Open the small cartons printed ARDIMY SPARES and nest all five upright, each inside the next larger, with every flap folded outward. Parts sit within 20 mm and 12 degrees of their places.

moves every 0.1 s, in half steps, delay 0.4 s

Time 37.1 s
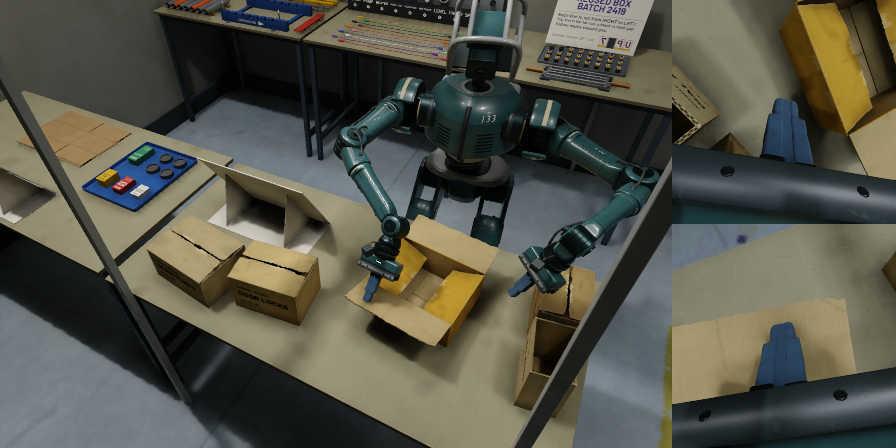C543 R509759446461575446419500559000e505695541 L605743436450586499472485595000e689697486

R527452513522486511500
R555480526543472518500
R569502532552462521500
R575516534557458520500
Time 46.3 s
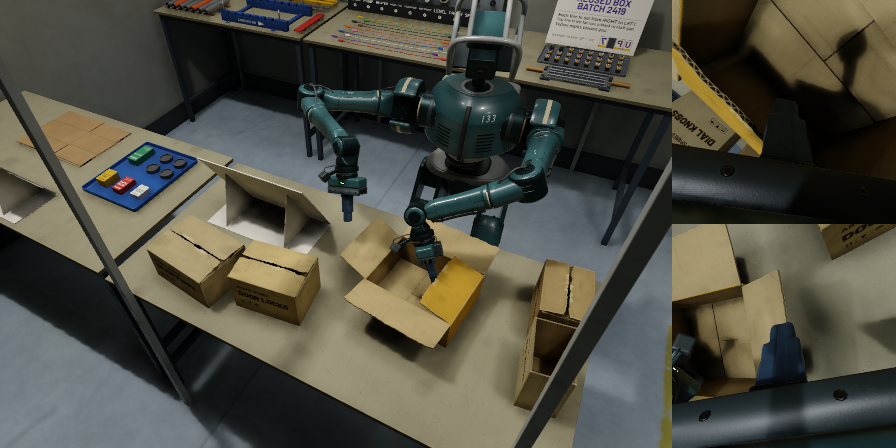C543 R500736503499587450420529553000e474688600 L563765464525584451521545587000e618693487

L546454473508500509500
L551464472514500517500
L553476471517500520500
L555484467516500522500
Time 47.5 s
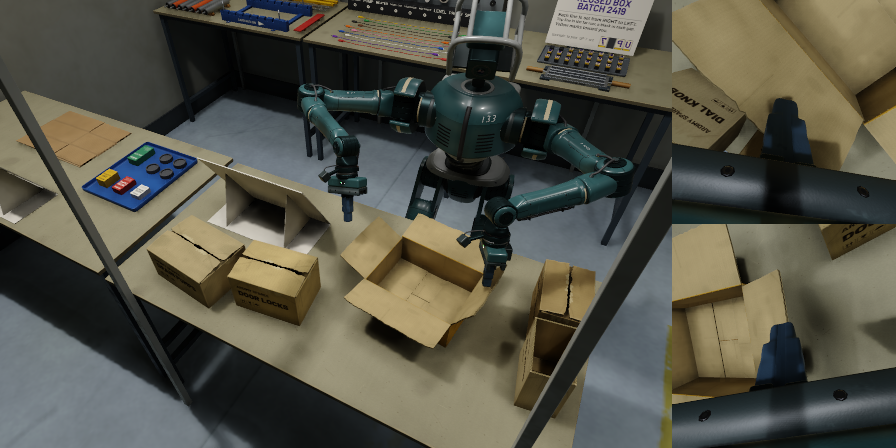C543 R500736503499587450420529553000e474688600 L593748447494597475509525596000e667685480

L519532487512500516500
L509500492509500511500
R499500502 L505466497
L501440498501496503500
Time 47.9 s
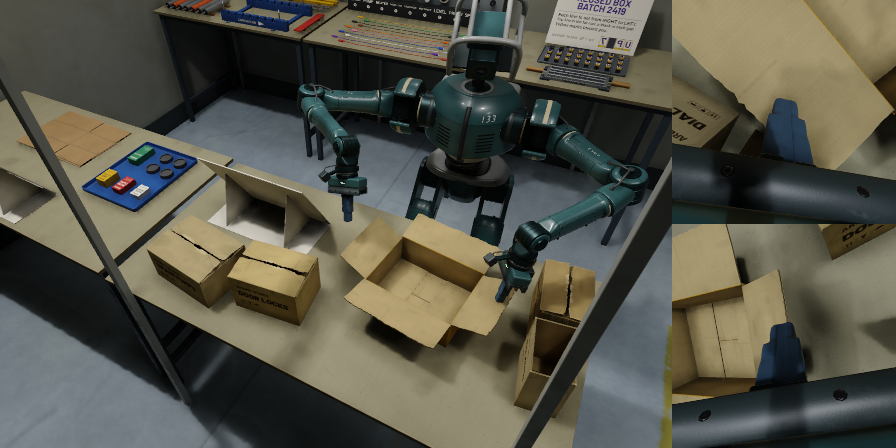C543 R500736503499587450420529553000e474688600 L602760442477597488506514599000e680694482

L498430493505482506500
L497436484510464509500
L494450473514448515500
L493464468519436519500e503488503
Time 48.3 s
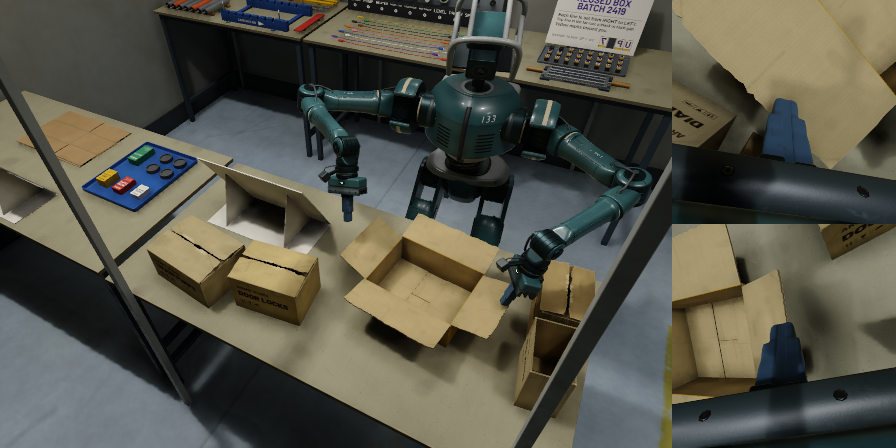C543 R500736503499587451420529553000e474688600 L604757440471595493505509599000e684696484

L494470467522432522500e500492500
L492468466524434522500e500496500
L493472468525440521500e501494503
L494476473521448519500
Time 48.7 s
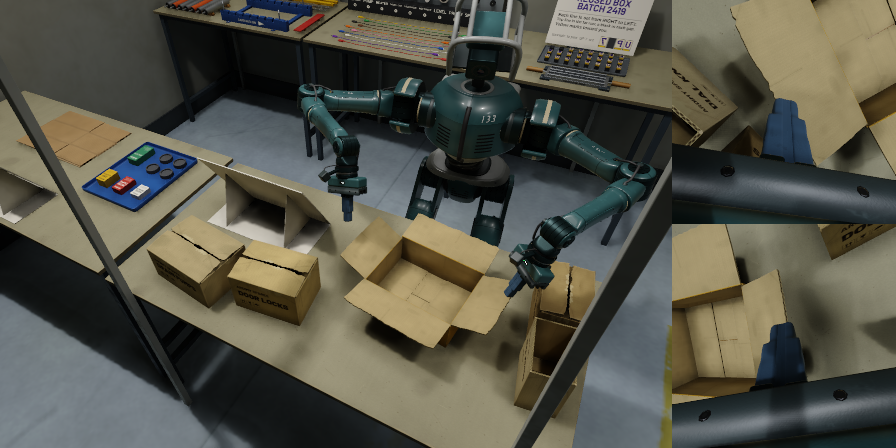C543 R500736503499587450420529553000e474688600 L603744436464593491473499596000e685693484

L497486484512468510500
L499494496503490503500
hold
hold
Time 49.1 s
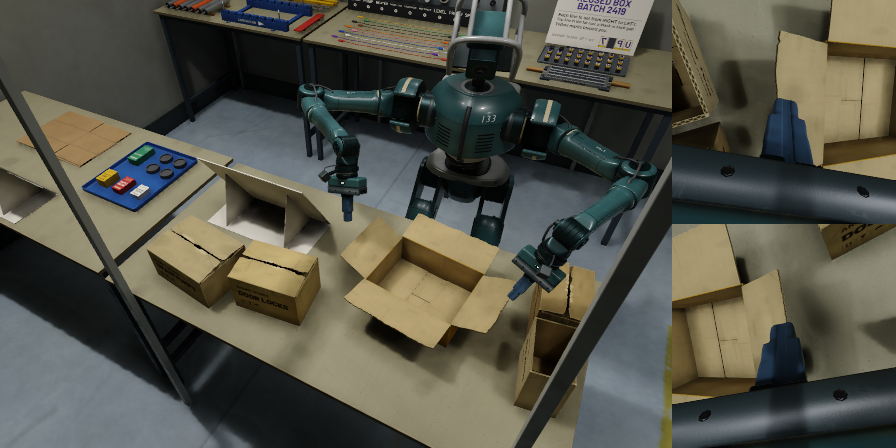C543 R500736503499587451420529553000e474688600 L602738429454588487433476571000e685691484

R495502482 L482504496497498497500
R491506463502498501500 L462506494495494494500
R486510445504494501500e506490449 L440508491492492491500
R482510431503494503500e510490436 L424510488489488488500
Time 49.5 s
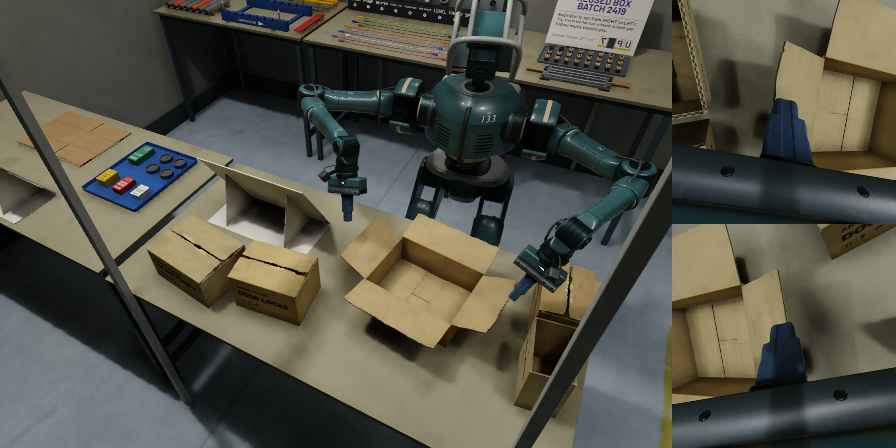C543 R500736503499587450420529553000e474688600 L602737428453587486428471563000e685691484

R476512417503494503500e516494423 L409510488487486488500
R473516406503492503500e523500415 L399512487485486487500
R473516401503492503500 L397514486486484485500
R474514404503494503500 L400512485485484487500
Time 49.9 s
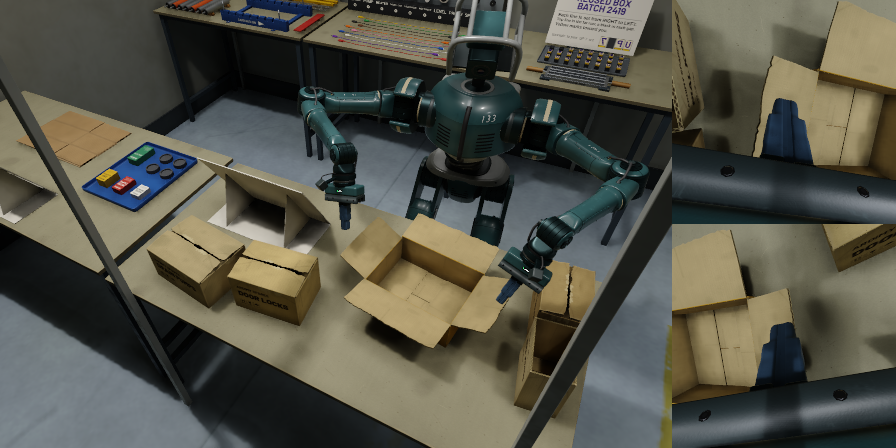C543 R497737494499588452418527551000e474687593 L592738426458589480424478561000e678689482

R477512413501494503500 L407510487485486489500
R480510424501494503500 L421512490487488489500
R484508445501496503500 L440508491490492493500
R489506461501496503500 L458506495493494496500
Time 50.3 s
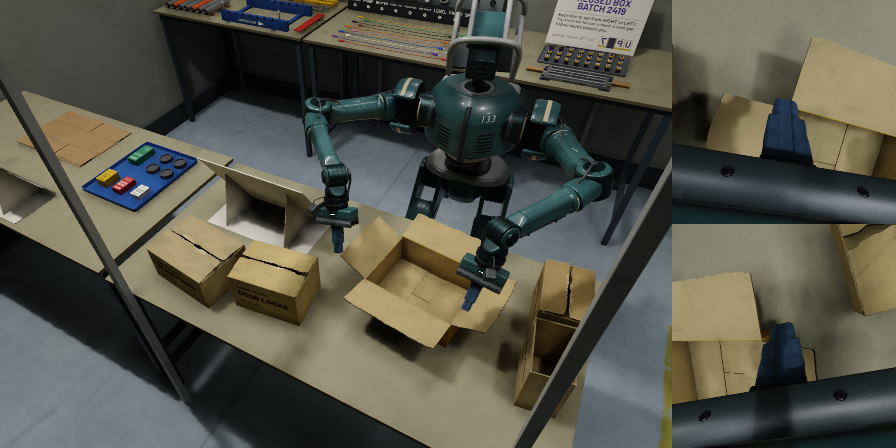C543 R491741473500589455415524547000e479687575 L570741423471590467416492553000e654686479

R494502479499498502500 L478504497
L492500498498498499500
R498500499
hold
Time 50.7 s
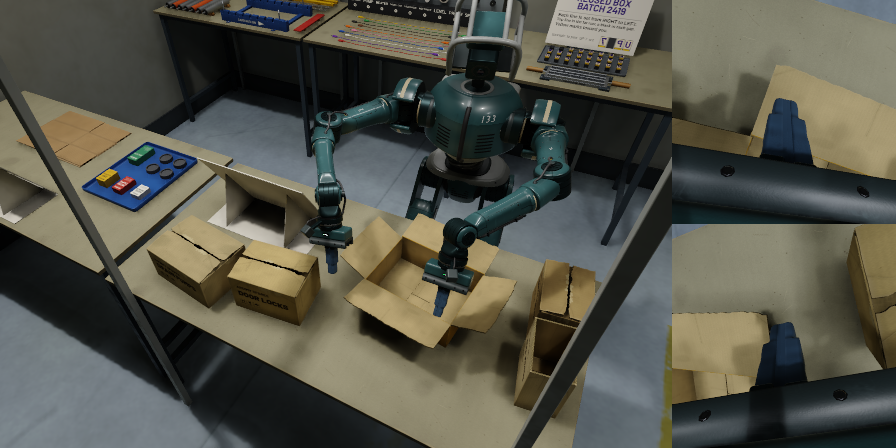C543 R487743459500590456413522544000e488690558 L554743421480588457412502547000e631688482

hold
B500499500
B500496500
R500500500 B500494499
L499500502 B500491499
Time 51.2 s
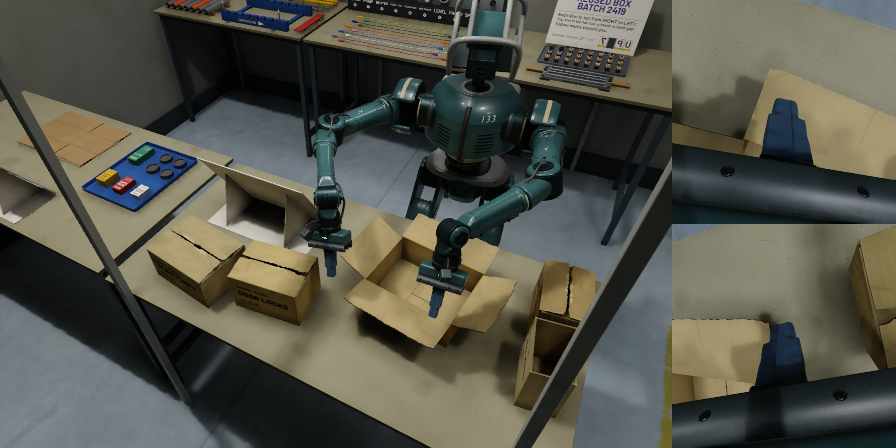C543 R486743457500590456413521544000e490691556 L552743420481588456411504545000e626689484

B500489499
B500487499
B500484499
B500482498
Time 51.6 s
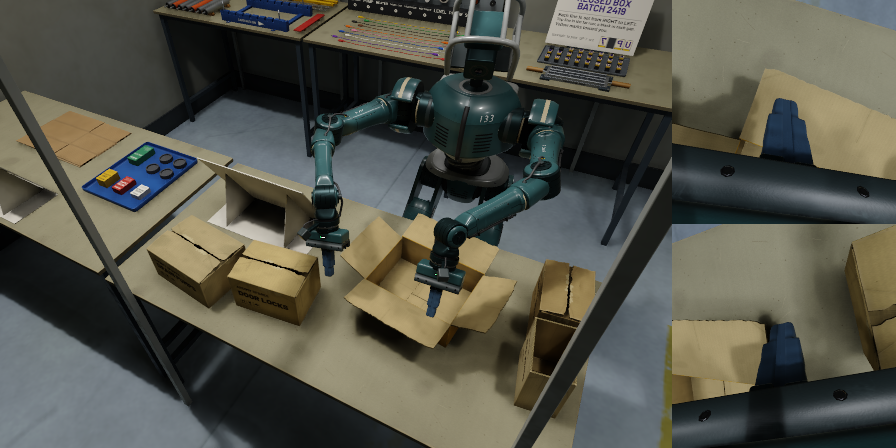C543 R484743458500590456413521544000e488691556 L550743421481588456411503545000e625689484

B500480498
B500478498
B500476498
B500474498
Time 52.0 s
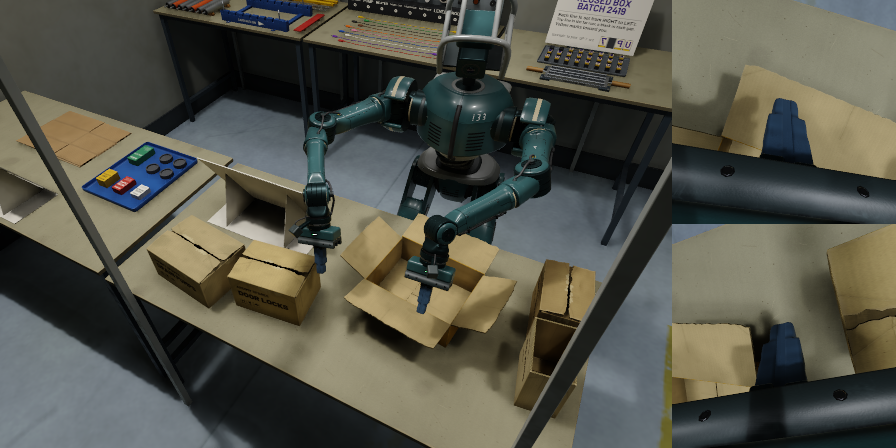C543 R478743461500590456413521544000e483691559 L544743424481588456411503546000e620689486

B500472498
B500470497
B499468497
B499467497
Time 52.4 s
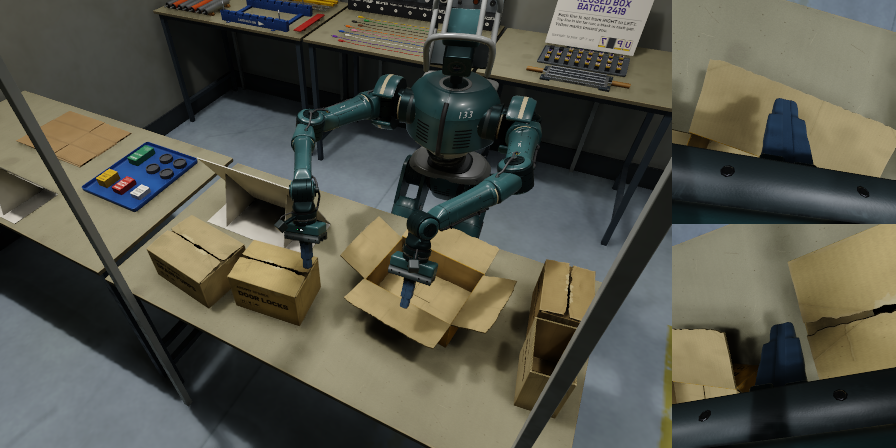C543 R468743466499590456413521545000e474691564 L534743429480588456411503546000e610689490

B500466497
B500465497
B500464497
B500463496
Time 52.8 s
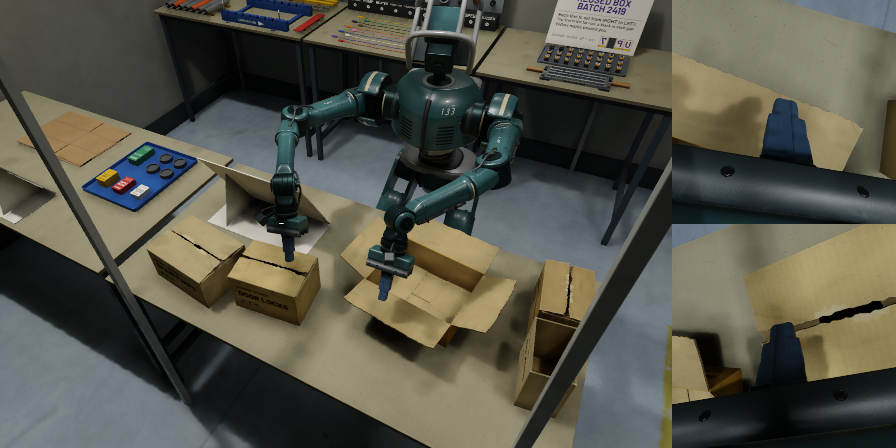C543 R455743473499590456413521545000e462691571 L520743436480588456412504547000e598689496

B500462496
B500462497
B500462497
B500461496
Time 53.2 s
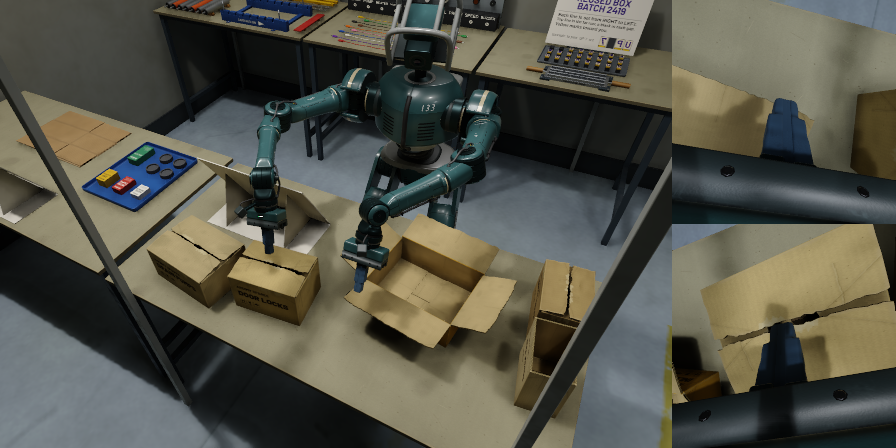C543 R440743481499590456414521546000e448691579 L504743443480588456412504548000e583689503

B500460496
B500460497
B499461497
B499462496
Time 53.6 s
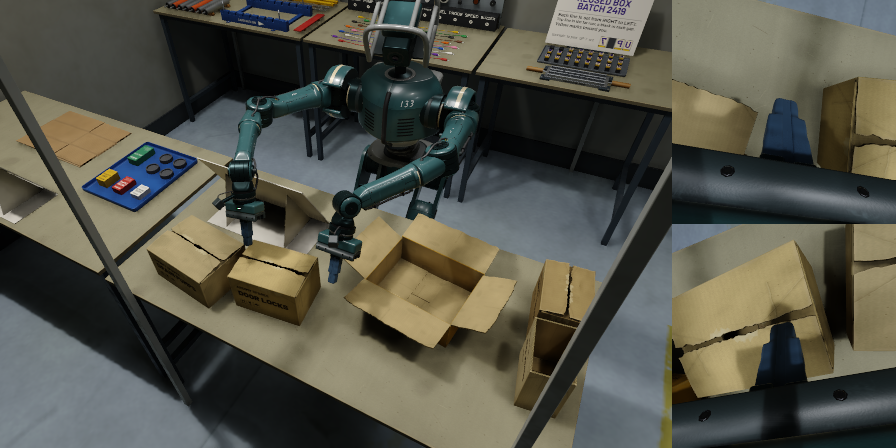C543 R423743490498590456414521547000e432691588 L487743451479588457413503549000e566689510

B500462496
B500463497
B500463497
B500464497
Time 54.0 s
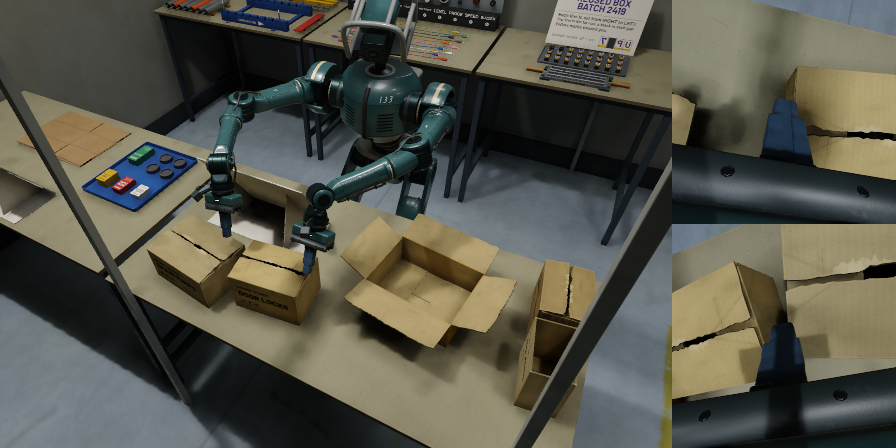C543 R406743500498590456415521548000e416691597 L470743460479588457413503550000e549689518

B500465497
B500467497
B500468497
B500470497
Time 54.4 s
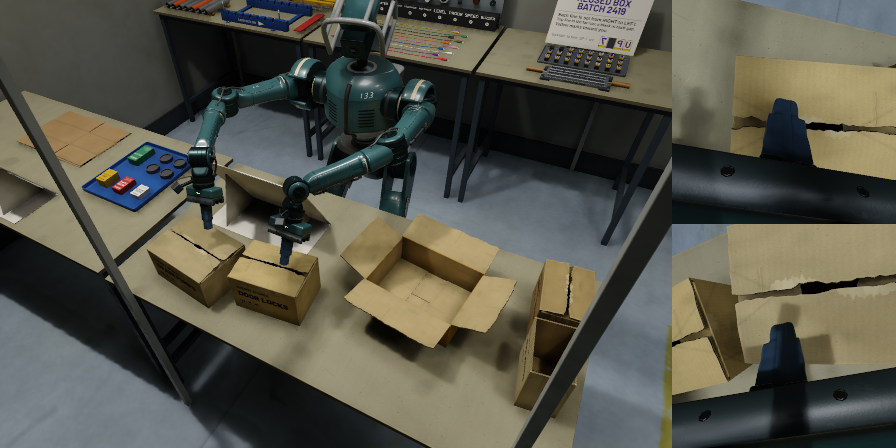C543 R390743509497590456415521549000e401691607 L453743469478588457414504551000e533689526

B500471497
B500473498
B500475498
B500477498
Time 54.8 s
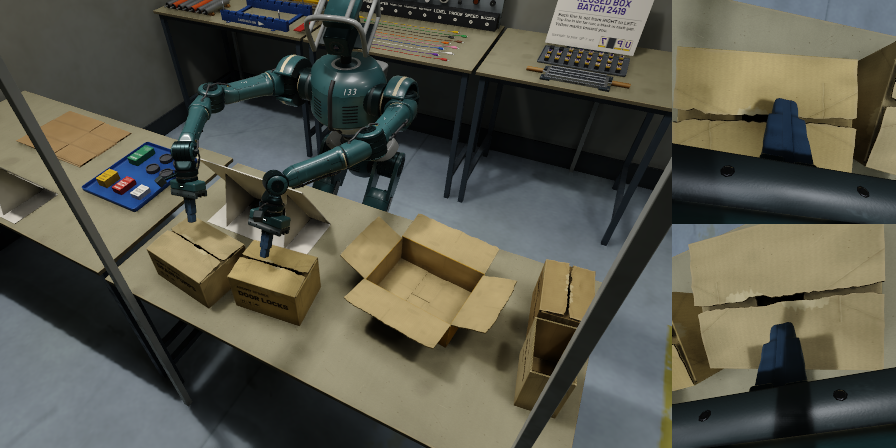C543 R376743518497590456416521550000e388691615 L439743476478588457414504552000e519689533

B500479498
B500481498
B500483498
B500486499
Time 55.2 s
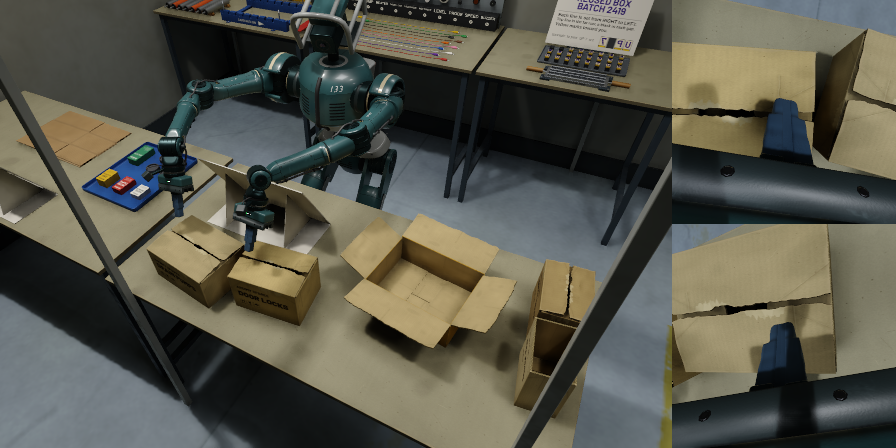C543 R365743524497590456416521550000e377691622 L427743483478588457415504552000e508689539

B500488499
B500490499
B500493499
B500496500
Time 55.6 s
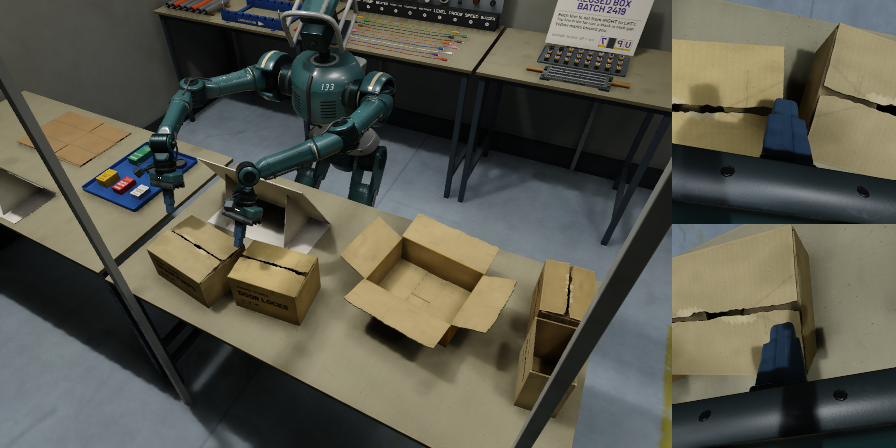C543 R357743529496590456417521551000e369691627 L419743487477588457415504553000e500689543

hold
hold
hold
R498514499 L498508499
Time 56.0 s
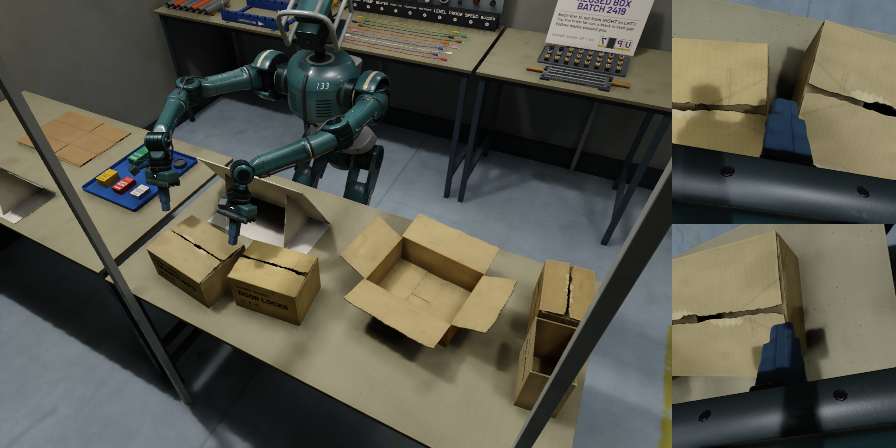C543 R353743531496590456417521551000e365691629 L415743489477588458415504553000e495689545

R497530497 L497514497
R497536495 L497518497
R497530497 L497516497
R498518499 L499510497
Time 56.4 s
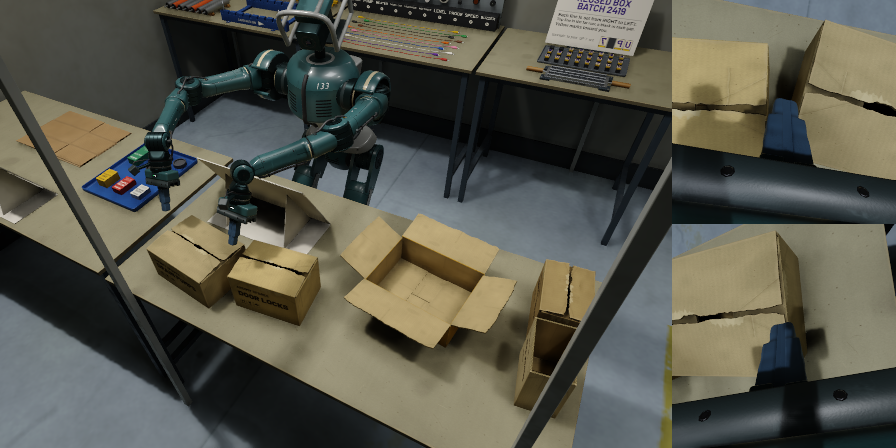C543 R353743531496590456417521551000e365691629 L415743489477588458415503553000e495689545

hold
hold
R500500500
L500502500
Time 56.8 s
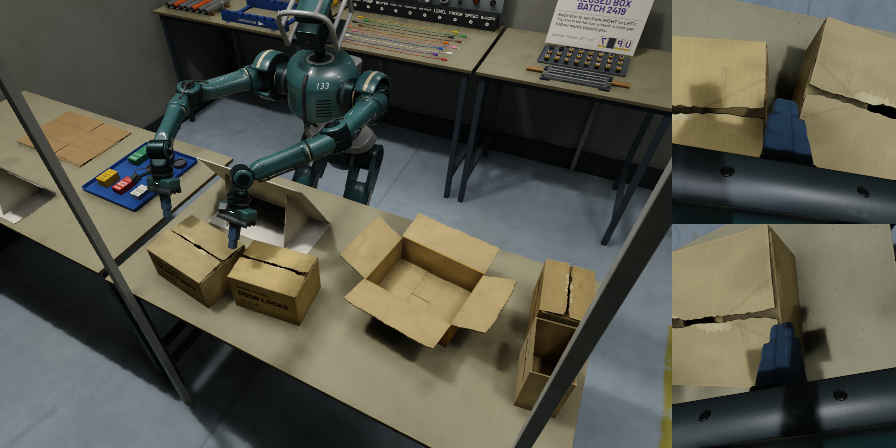C543 R352750530496590456417521551000e365694628 L415746488477588458415504553000e494691546

R500500500500498500500 L500518506
L501536511
L502544507
L501546503
L500542500
